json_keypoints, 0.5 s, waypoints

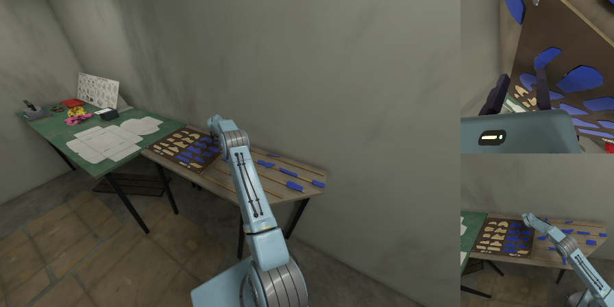R 826 -161 64, 46 -21 -86, -83 25 -51, 47. Head -26 38. Camera 17 146 620, 71 -35 -62, -44 -90 0
{"arm": {"points": [770.3, -135.4, 167.7, 853.7, -169.3, 81.5, 798.1, -152.7, 47.5]}, "head": [-0.455, 0.663]}

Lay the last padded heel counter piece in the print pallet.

{"arm": {"points": [743.9, -149.4, 175.5, 791.1, -202.2, 72.9, 776.0, -138.9, 55.5]}}
